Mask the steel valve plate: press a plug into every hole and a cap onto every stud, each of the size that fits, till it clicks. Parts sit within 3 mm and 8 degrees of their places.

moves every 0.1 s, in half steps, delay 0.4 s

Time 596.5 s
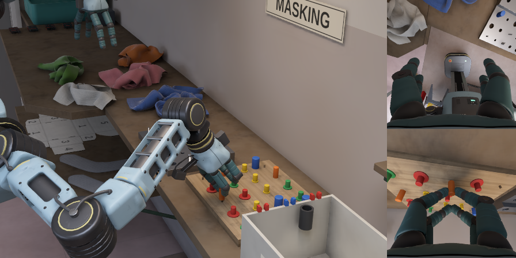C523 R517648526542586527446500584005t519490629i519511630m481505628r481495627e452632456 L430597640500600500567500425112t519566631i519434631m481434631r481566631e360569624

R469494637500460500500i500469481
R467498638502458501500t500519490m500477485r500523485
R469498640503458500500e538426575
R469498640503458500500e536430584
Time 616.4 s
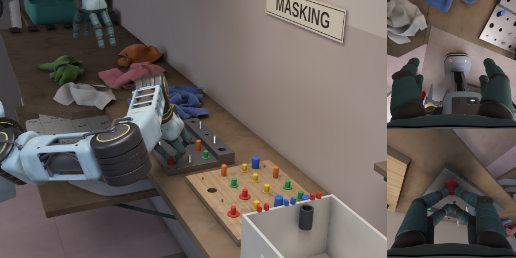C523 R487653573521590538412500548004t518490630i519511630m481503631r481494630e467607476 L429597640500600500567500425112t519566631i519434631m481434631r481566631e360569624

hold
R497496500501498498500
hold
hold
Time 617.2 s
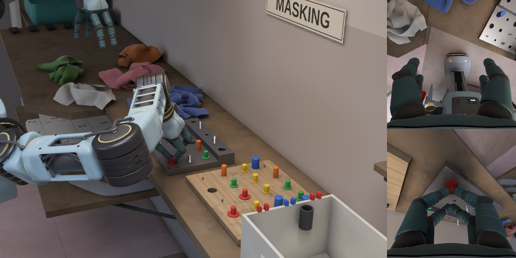C523 R487652573521590539412500548005t518490630i519511631m481503631r481494630e467607476 L430597640500600500567500425112t519566631i519434631m481434631r481566631e360569624

R500530503
R502512501i500464475
R500492500
R500488500
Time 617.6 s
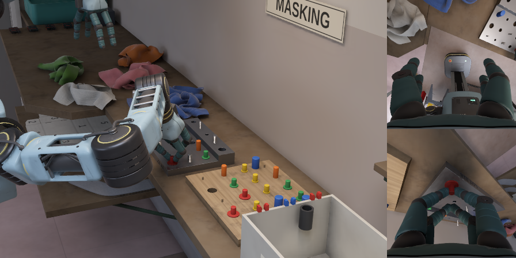C523 R487653573521589539412500547004t518490630i519511630m481503631r481494630e467608476 L429596640500600500567500425112t519566631i519434631m481434631r481566631e360569624

hold
hold
hold
hold
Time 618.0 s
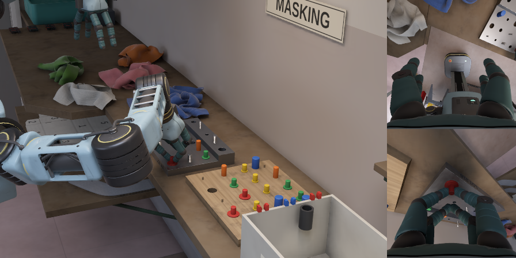C523 R487653573520590538412500547005t518490630i519511630m481503631r481494630e467608476 L429597641500600500567500425112t519566631i519434631m481434631r481566631e360569624

hold
R497496500t500513494i500479489m500480488r500520489
R497498500t499500500i500499500m500499500r500499500
Rt500498500i500502500m500502500r500498500
R498494499t500496500i500504500m500504500r500496500
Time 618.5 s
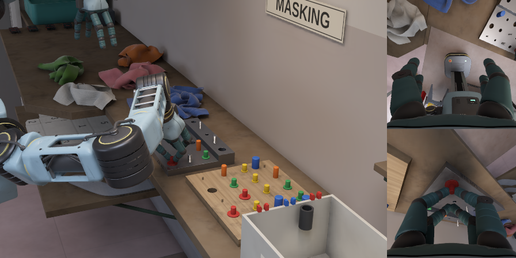C523 R487653573521590539412500547005t519490630i519511631m481504631r481494630e467608476 L430597640500600500567500425112t519566631i519434631m481434631r481566631e360569624

R501478496500502500500t500493500i500507500m500513500r500491500e497490500
R506462487500506500500t500492501i500508500r500491500e494488495
R522460456500514500500t500496501i500504500
R540466426500522500500i500501500r500496500
R557480398500528500500i500498500
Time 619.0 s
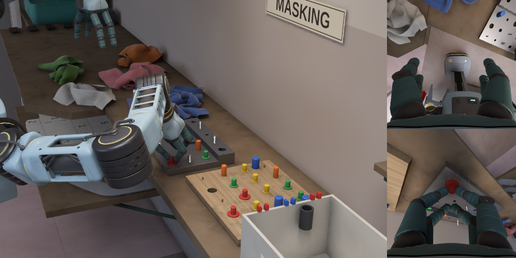C523 R488652573521590539412500547012t518487630i519515631m481507631r481490631e467608476 L430597640500600500567500425112t519566631i519434631m481434631r481566631e360569624

R566490385498532499500m500501500
R569496377498536499500i500499500
R568498376497536500500
R569500375497538500500
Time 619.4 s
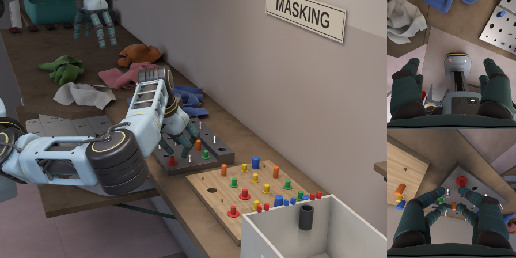C523 R492646565524590537416500554023t518481631i519520631m481518631r481482631e465609472 L429597640500600500567500425112t519566631i519434631m481434631r481566631e360569624

R569500375497538500500
R570500373498538499500e470552474
R569500375498536499500e476550482
R563502382498534499500e478538483
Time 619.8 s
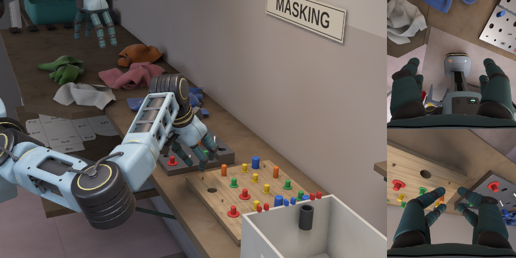C523 R505646543531590532430499571021t518481631i519519631m481518631r481482631e458622461 L430597640500600500567500426112t519566631i519434631m481434631r481566631e360569624

R556506395497530500500e482526487
R543512420497524500500e487518491
R527516447498516499500
R514514472498510499500
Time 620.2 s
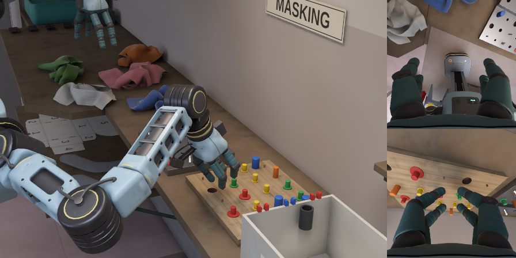C523 R516646525536590526443499582021t518481631i519519631m481518631r481482631e454629457 L430597640500600500567500425112t519566631i519434631m481434631r481566631e360569624

hold
hold
hold
hold
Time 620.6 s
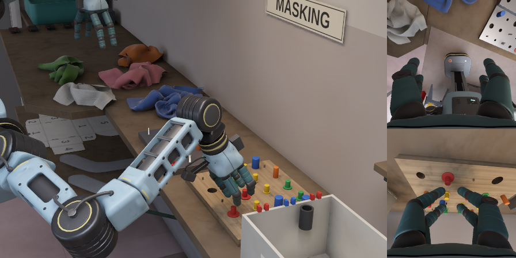C523 R523648512539590521454499589021t518481631i519519631m481518631r481482631e451634455 L430597640500600500567500425112t519566631i519434631m481434631r481566631e360569624

R496512499t500505500i500495500m500494500r500505500
R496524499
R496528499t500505500i500495500m500494500r500505500
R497520500t500505500i500495500m500494500r500505500
R497512500t500505500i500495500m500494500r500505500
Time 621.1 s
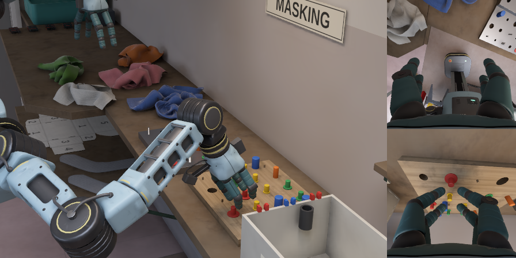C523 R524649511539590520455500589021t518482631i519519631m481518631r481482631e451634455 L430597640500600500567500425112t519566631i519434631m481434631r481566631e360569624

Rt500501500i500499500m500494500r500505500
Rm500494500r500505500
R498500499r500505500
Rt500502499i500498499m500499499r500503500
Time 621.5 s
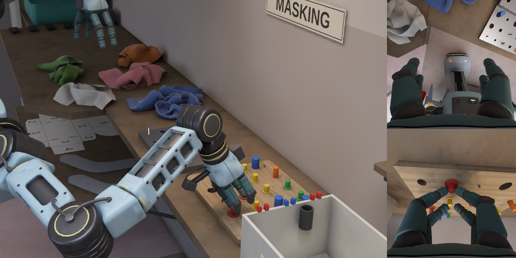C523 R523653511539590520455500589010t518487631i519514631m481512631r481487631e450635454 L430597640500600500567500425112t519566631i519434631m481434631r481566631e360569624

Rt500506498i500492497m500493496r500506497
Rt500510496i500486494m500487493r500511494
Rt500512495i500482492m500483491r500515492
R497486500i500482492
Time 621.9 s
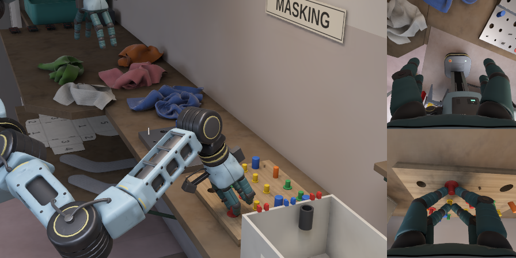C523 R523653511539590520455500589010t518488632i519513632m481506632r481492631e450635454 L430597640500600500567500425112t519566631i519434631m481434631r481566631e360569624

R497468503t500510496
R490448518500496500500
R480436544500490500500
R469440576500482500500
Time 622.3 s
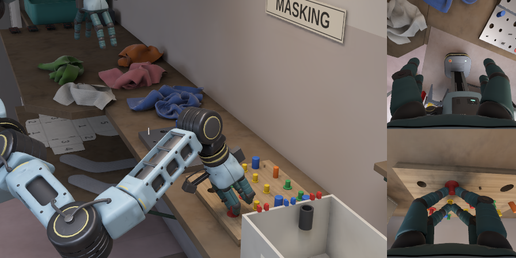C523 R523653511539590520455500589006t518490631i519512631m481505631r481494631e450635454 L430597640500600500567500425112t519566631i519434631m481434631r481566631e360569624

R458456604500474500500
R452474620500470500500
R448488627500468500500
R447496631500468500500
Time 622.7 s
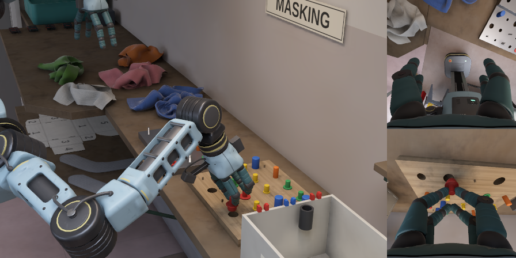C523 R523647514539590520454500589006t518490631i519512631m481504631r481494631e452632455 L430597640500600500567500425112t519566631i519434631m481434631r481566631e360569624

R447498631503466500500
R444500632503466500500e532432552
R444500632503466500500e531430559
R445498630502468501500
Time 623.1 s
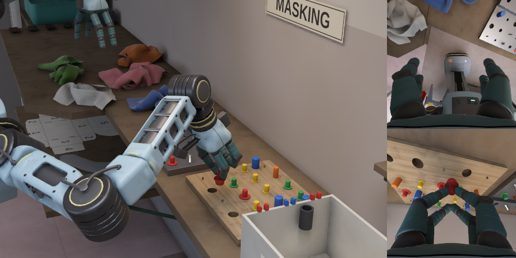C523 R516641532535590525441501581006t518490631i519512631m481504631r481494631e457623460 L430597640500600500567500425112t519566631i519434631m481434631r481566631e360569624

R447500629502468501500
R445500630502468501500
R445500630503466500500
R444498632503466500500e521450598
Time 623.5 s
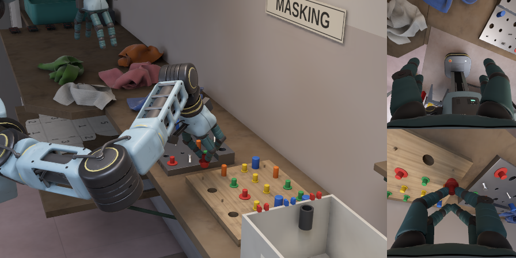C523 R507641554530590531427501568006t518490631i519512631m481504631r481494631e463612468 L430597640500600500567500425112t519566631i519434631m481434631r481566631e360569624

R444500632503466500500e516454604
R444498632503468500500
R444498632503468500500
R444500632503468500500
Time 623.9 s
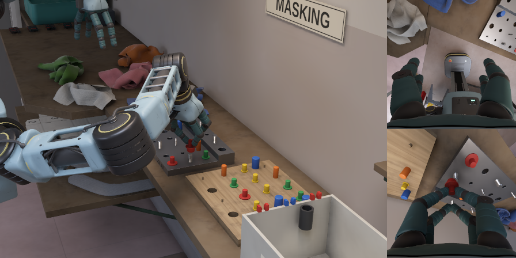C523 R497641577523590536415500552006t518490631i519512631m481504631r481494631e469600485 L430597640500600500567500425112t519566631i519434631m481434631r481566631e360569624

R446504633503466500500
R448512624503468500500
R453526613503472500500
R462536586503478500500
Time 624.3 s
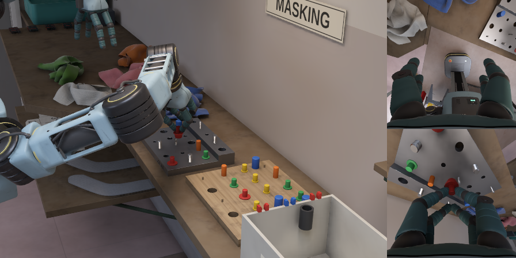C523 R488641599516590540407500536006t518490631i519512631m481504631r481494631e470594503 L430597640500600500567500425112t519566631i519434631m481434631r481566631e360569624

R477540554
R488534526501492498500
hold
hold
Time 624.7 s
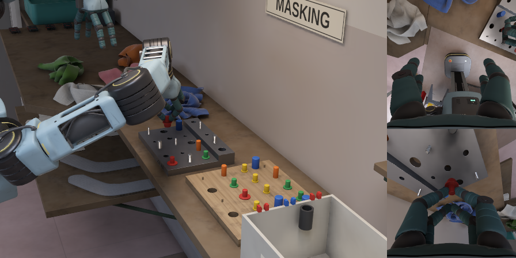C523 R480644619508590542402500519006t518490631i519512631m481504631r481494631e469595521 L429597641500600500567500425112t519566631i519434631m481434631r481566631e360569624

hold
hold
hold
hold
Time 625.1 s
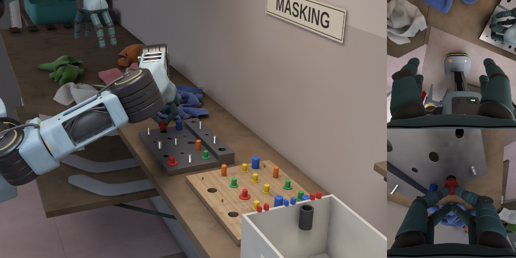C523 R478649624506590543401500515006t518490631i519512631m481504631r481494631e469597524 L429597641500600500567500425112t519566631i519434631m481434631r481566631e360569624

R498500499
R500500497
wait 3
R499502502t500512494i500478489m500481489r500518490
R499504502t500520489i500468480m500471480r500529481
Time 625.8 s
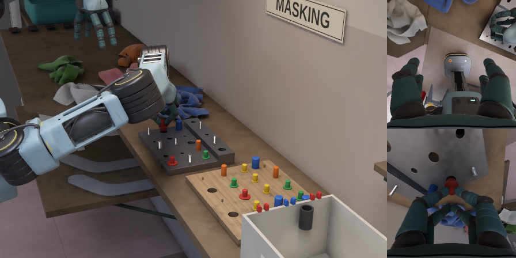C523 R478649624507590543401500515006t518490631i519512631m481504631r481494631e470597524 L429597641500600500567500425112t519566631i519434631m481434631r481566631e360569624

R499508502t500525486i500462474m500465473r500534474
R498512499t500524486i500462473
R498516499m500466473
R498520499r500534474
R499530502
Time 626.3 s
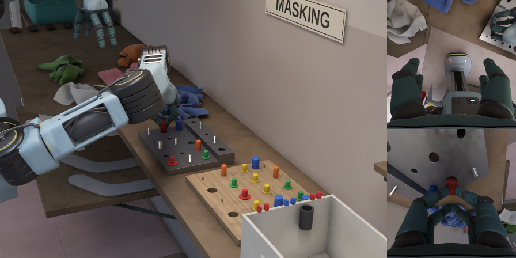C523 R478650624507590543401500515005t518490630i519512631m481504630r481494630e470598524 L429597641500600500567500425112t519566631i519434631m481434631r481566631e360569624

R499540502e502510507
R499536502
R499532502t500525486i500463474
R502514501499500502500
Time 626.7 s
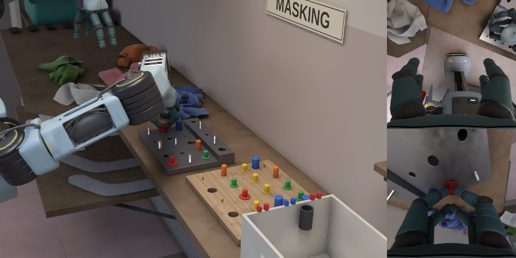C523 R478653624507590543401500515005t518491630i519511631m481504630r481494630e470599524 L429597641500600500567500425112t519566631i519434631m481434631r481566631e360569624

R501498498
R501494498
hold
R498494499
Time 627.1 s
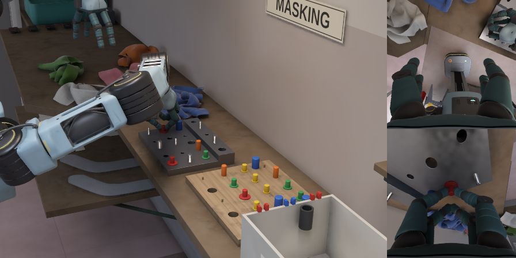C523 R478654624507590543401500515005t518490630i519510630m481504630r481494630e470599525 L429597640500600500567500425112t519566631i519434631m481434631r481566631e360569624

R498494499
hold
hold
R498498499t500513494i500479490m500481489r500519489
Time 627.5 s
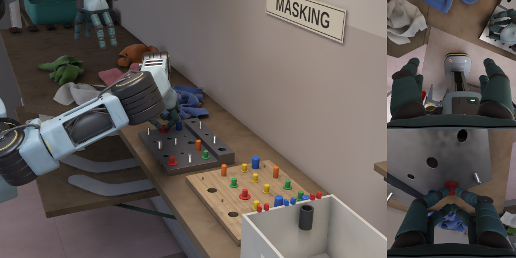C523 R478653624506590543401499515005t518490630i519511631m481504630r481494630e470599524 L430597641500600500567500425112t519566631i519434631m481434631r481566631e360569624

R498500499t500499500i500499500m500501500r500501500
R498498499t500498500i500502500m500502500r500498500
R498494499t500496500i500504500m500504500r500496500
R500478497t500492500i500507500m500511500r500490500
R505460488500502500500t500492500i500508499m500511500
R520450459500510500500t500496500i500504499r500492500
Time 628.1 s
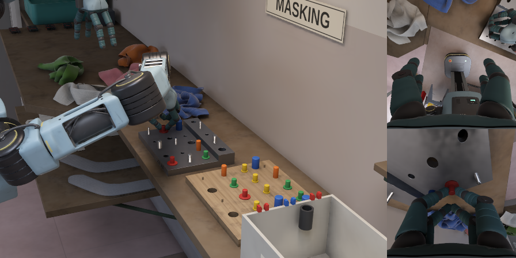C523 R479653624506590544401500515008t518489631i519513631m481505631r481493631e470598524 L429597640500600500567500425112t519566631i519434631m481434631r481566631e360569624

R537454426500520500500i500500499m500505500
R555468397500528500500i500498500
R564482381498532499500
R568492373498534499500e502504394
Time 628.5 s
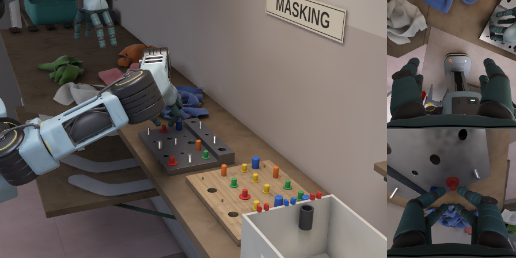C523 R479649623506590543401500515023t518481631i519520631m481515631r481485631e470598523 L429597641500600500567500425112t519566631i519434631m481434631r481566631e360569624

R569498372498534499500e497510394
R569500369499534502500
R569500369499536502500
R569500369499536502500
